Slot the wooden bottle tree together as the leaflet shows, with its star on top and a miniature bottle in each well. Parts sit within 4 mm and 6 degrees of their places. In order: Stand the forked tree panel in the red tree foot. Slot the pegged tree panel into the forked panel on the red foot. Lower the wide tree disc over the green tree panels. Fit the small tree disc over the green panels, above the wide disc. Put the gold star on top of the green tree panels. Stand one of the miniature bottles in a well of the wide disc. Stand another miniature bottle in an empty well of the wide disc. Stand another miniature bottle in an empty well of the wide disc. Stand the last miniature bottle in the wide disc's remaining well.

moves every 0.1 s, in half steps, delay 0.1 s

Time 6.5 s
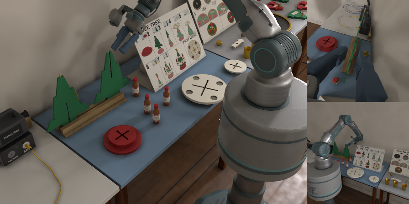C540 R459703576444558441428500569029e544601562

hold
hold
R501498499
R500500497
R495506489499502501500
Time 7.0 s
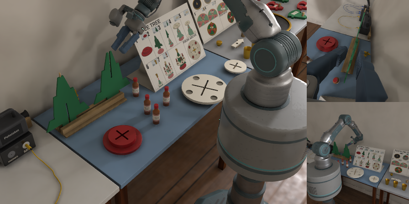C540 R459702575444558441428500569029e544600562

R488514476497502500500
R481522468
R474526467
R474528467
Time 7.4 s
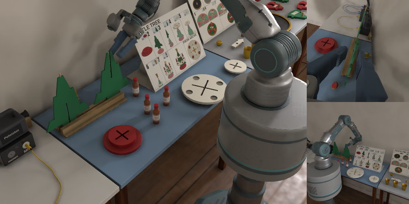C540 R456707571443557441428501570029e542602561

R478524469
R485518476
R490510482
hold
